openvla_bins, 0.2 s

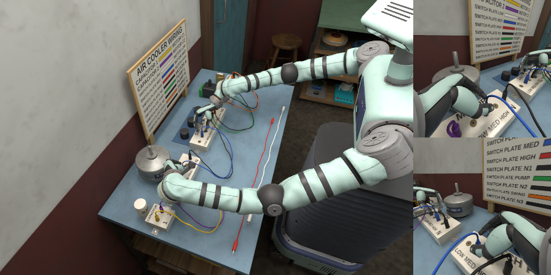R -21 -35 1043, -5 100 3, -100 -5 7, 14, tips 12 20 104, 12 58 105, 6 37 62. L -92 104 918, 44 4 89, 80 43 -42, 6, tips 15 -26 104, 14 -52 105, 5 -37 57. Base. Camera 1581, -2 -68 -74

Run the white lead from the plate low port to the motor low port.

128 128 128 128 128 128 40 128 128 128 128 128 128 128 128 128 128 128 127 128 128 128 40 128 127 128 128 128 128 128 128 129 128 128 128
